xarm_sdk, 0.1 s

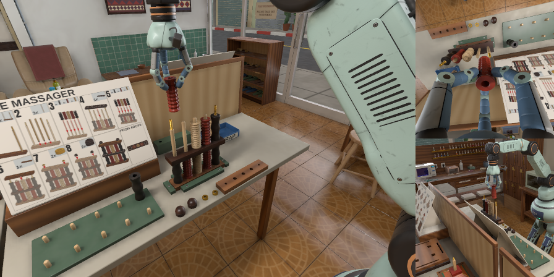R 554 65 1186, -1 1 -100, 66 76 0, 28, tips 0 -21 146, 19 11 146, -19 11 146. Base. Camera 31 322 1360, 69 -50 -53, -59 -80 -2
arm.set_servo_cartesian([554.1, 64.7, 1185.9, 180.0, -0.5, 139.0])
arm.set_gripper_position(165)
arm.move_thumb(0.0, -21.0, 145.9)
arm.move_index(19.0, 11.5, 145.9)
arm.move_middle(-19.3, 11.0, 146.0)
base.move(0.0, 0.0, 0.0)

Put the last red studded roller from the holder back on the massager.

arm.set_servo_cartesian([551.9, 43.5, 1171.3, 180.4, -0.4, 139.0])
arm.set_gripper_position(75)
arm.move_thumb(0.0, -9.1, 140.7)
arm.move_index(4.9, 2.6, 138.6)
arm.move_middle(-3.9, 2.4, 138.6)
base.move(-0.1, 0.0, 0.0)
